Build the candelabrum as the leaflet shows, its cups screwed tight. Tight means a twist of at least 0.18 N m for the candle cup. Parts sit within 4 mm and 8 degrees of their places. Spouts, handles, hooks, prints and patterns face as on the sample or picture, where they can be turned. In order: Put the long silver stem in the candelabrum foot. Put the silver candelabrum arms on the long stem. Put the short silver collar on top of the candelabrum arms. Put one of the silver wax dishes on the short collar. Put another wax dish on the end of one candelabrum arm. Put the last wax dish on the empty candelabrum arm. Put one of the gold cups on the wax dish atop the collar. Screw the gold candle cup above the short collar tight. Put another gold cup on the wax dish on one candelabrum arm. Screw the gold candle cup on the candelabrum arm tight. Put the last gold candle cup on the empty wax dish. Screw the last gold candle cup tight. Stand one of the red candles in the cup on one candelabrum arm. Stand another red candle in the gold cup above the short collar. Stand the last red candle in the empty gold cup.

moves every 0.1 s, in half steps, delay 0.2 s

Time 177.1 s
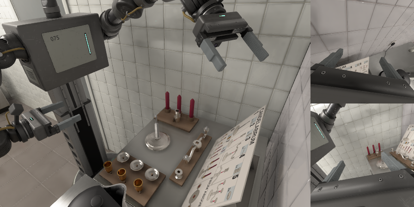C533 R422580378565507576576505435110e324598344 L546531342535553423409498458110e479502442

L497498501 B500500567
B500500559
B500500549
R498500499 L497500498 B500500535
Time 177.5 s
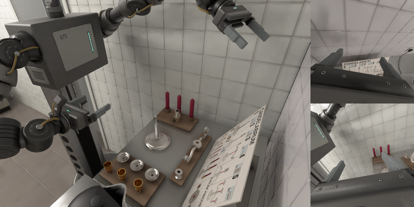C533 R441580390547507588588505452110e353598336 L571531381550553431420498440110e484502464

B500500519
R496500495 L495498492
L495498492
hold
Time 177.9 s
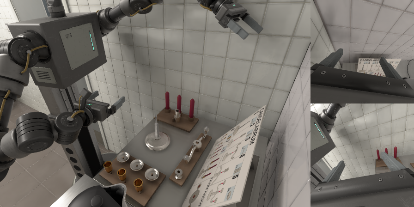C533 R452580399535507593593505464110e368598334 L581531407558553438428498430110e484502476

hold
R501500503
hold
hold
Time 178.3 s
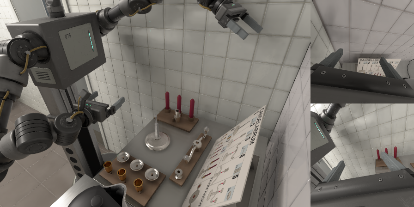C533 R452580399535507593593505464110e368598334 L581531407559553439429498430110e484502475

hold
R501502503491500506500
R502504508480498516496
R502506511470500526500
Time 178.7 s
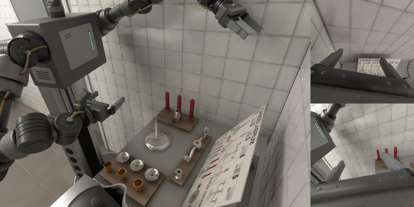C533 R452580399535507593593505464110e368598334 L581531407559553439429498430110e484502475

R505510508464504531491
R511514502456512536500e562414447
R518518497453520541492e573394444
R533518497455528540500e600410466
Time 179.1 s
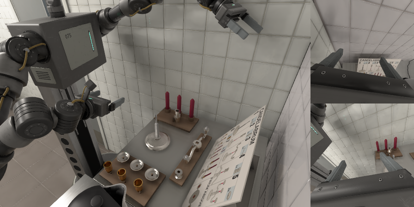C533 R452581401533530590592513462101e375590327 L581531407559553439429498430110e484502475

R546514503460534536500
R558510513462536533494e651432513
R568506531466534528500e657400521
R576504548470530526494e656376535
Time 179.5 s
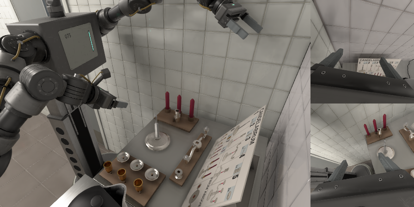C533 R458585400534564569578522441093e395573321 L580531407559553439429498430110e484502475

R579506559470528521500e653372557
R578510564470524517494e645382582
R580514565470522510500e632394598
R582518561472522506496e610400607
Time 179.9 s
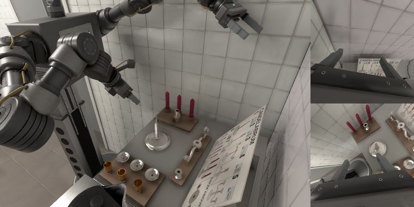C533 R473587409533583545558519421081e427551328 L581531407559553439429498430110e484502475

R586522559476524501500e593414611
R590524557480522494495e574420611
R594522557486520489500e558430606
R594520557492518486497e546448600
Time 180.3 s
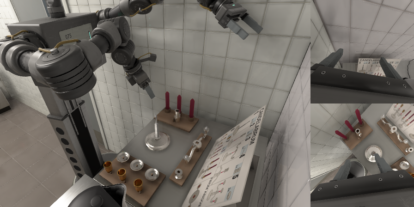C533 R490590421534592522544506410071e450531349 L581531407559553439429498430110e484502475

R595514560501516484500e536478585
R591512562506514483500e532508572
R577510558510510485500e525524554
R561508550511506486497
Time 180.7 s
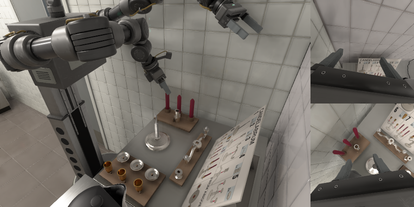C533 R510594433544589510531495405063e460520370 L581531407559553439429498430110e484502475

R540504537511504490500
R523502524509502494500
R510500514
hold
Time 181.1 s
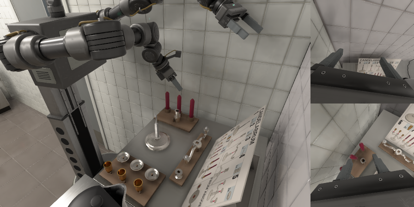C533 R523596442553584512525498403060e464524379 L581531407559553439429498430110e484502475

hold
hold
R501514503500498500500
R501530506500494500500
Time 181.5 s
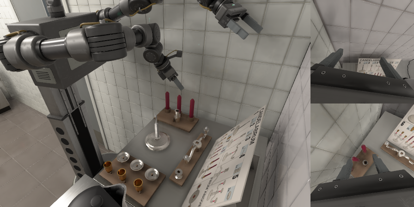C533 R524596444554583514525500403060e465525379 L581531407559553439429498430110e484502475

R500556507499484502500
R500576507500472504500
R499592509500464504500
R500594507500462504500
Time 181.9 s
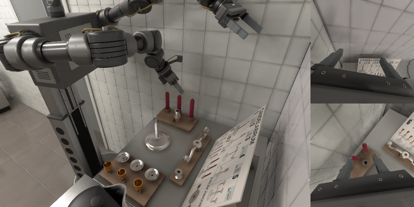C533 R525601445553583516530500404060e465529379 L581531407559553439429498430110e484502475

R498586506498468503500
R498574506499476502500
R498552506500486500500
R499530502500494500500
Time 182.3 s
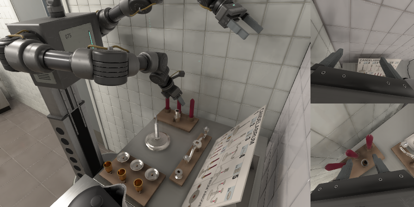C533 R525620446544585527552500415060e464542376 L581531407559553439429498430110e484502475

R498512499
hold
R500500500
hold
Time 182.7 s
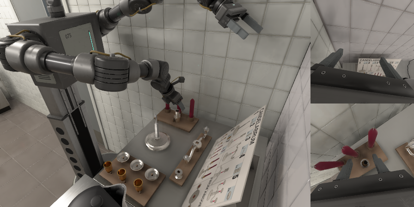C533 R525628447542586530558500418060e464547377 L581531407559553439429498430110e484502475

hold
R498510496
R494524491
R493540489
R495548492
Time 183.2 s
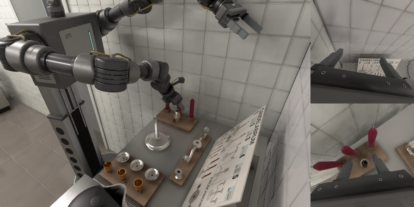C533 R525628447542586530557500418060e464547377 L581531407559553439429498430110e484502475

R499554497
R500552500
R499538502e499520509
R498524499
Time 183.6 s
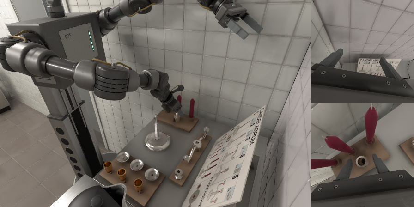C533 R524639445542586530557500418060e463554376 L581531407559553439429498430110e484502475

R498512499
hold
R500500500
R500498500500500500460
